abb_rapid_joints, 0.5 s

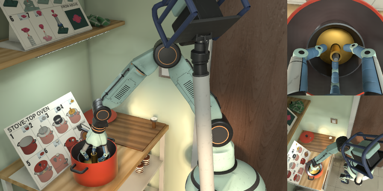R joints -34 21 111 -20 30 158, 421 261 93, 23 4 -97, -31 -94 -11, 46, tips 0 -31 147, 27 15 146, -27 16 146. Torso joints 272. Base. Camera -399 1048 900, 52 -75 -42, -82 -57 0
MoveAbsJ [-33.8,20.9,111.1,-20.0,30.4,158.2], vmax, fine, tool0;
g_MoveTo 46.1;
Set_thumb [0.0,-30.9,146.6];
Set_index [26.9,15.3,146.4];
Set_middle [-27.0,15.8,146.3];
Set_torso [272.4];
Set_base [0.0,0.0,0.0];

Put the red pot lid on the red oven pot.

MoveAbsJ [-33.3,16.4,109.0,-16.6,36.5,154.1], vmax, fine, tool0;
g_MoveTo 53.4;
Set_thumb [0.0,-34.9,146.7];
Set_index [29.9,17.4,146.4];
Set_middle [-30.2,17.1,146.3];
Set_base [0.2,-0.1,0.0];
